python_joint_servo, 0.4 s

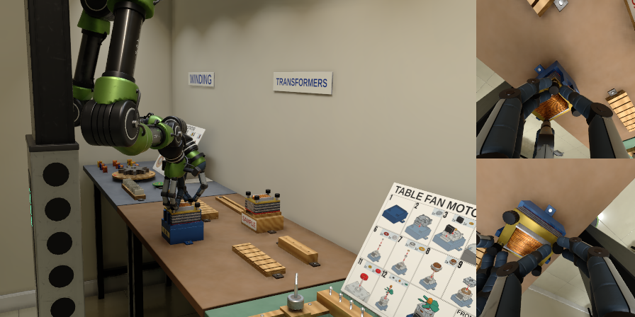R joints -53 -32 117 -6 -46 -167, 228 -31 948, -4 3 -100, -73 -68 1, 12, tips 0 -15 145, 12 11 146, -12 17 147. L joints -35 -23 112 11 -51 167, 306 31 948, -5 -3 -100, 70 -71 -1, 11, tips 0 14 146, 12 -14 147, -12 -14 147. Torso joints 833. Base. Camera -217 -1375 1340, 44 88 -17, 90 -44 2
right.servo_j([-0.919, -0.560, 2.049, -0.102, -0.801, -2.910])
right.gripper.move(0.012)
right.move_thumb(0.000, -0.015, 0.145)
right.move_index(0.012, 0.011, 0.146)
right.move_middle(-0.012, 0.017, 0.147)
left.servo_j([-0.618, -0.405, 1.959, 0.191, -0.890, 2.921])
left.gripper.move(0.011)
left.move_thumb(0.000, 0.014, 0.146)
left.move_index(0.012, -0.014, 0.147)
left.move_middle(-0.012, -0.014, 0.147)
torso.move(0.833)
base.move(0.000, 0.000, 0.000)

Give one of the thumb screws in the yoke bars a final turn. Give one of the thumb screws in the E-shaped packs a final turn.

right.servo_j([-1.098, -0.531, 2.032, -0.543, -1.038, -2.118])
right.gripper.move(0.000)
right.move_thumb(0.000, -0.003, 0.140)
right.move_index(0.012, 0.000, 0.143)
right.move_middle(-0.012, 0.005, 0.143)
left.servo_j([-0.508, -0.358, 1.926, 0.547, -1.120, 2.268])
left.gripper.move(0.000)
left.move_thumb(0.000, -0.001, 0.138)
left.move_index(0.012, -0.002, 0.142)
left.move_middle(-0.012, 0.001, 0.141)
